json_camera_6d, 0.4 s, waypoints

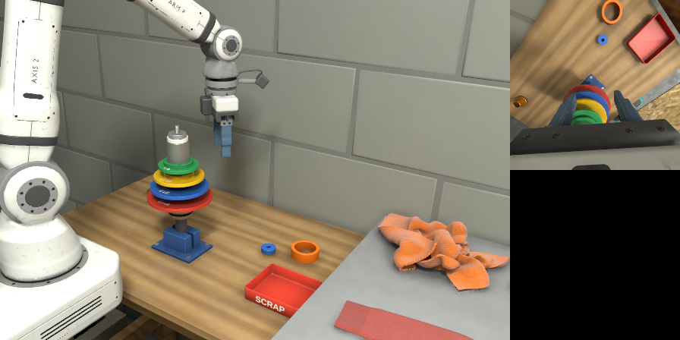R -72 -53 1102, -2 92 39, 27 38 -89, 62. Camera 643, 2 -92 -38
{"arm": {"position": [-0.072, -0.053, 1.102], "rotation": [0.963, -0.090, 0.255, 0.270, 0.376, -0.886], "gripper": 0.062}}

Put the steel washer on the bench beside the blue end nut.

{"arm": {"position": [-0.162, -0.118, 1.082], "rotation": [0.930, -0.125, 0.346, 0.367, 0.364, -0.856], "gripper": 0.062}}
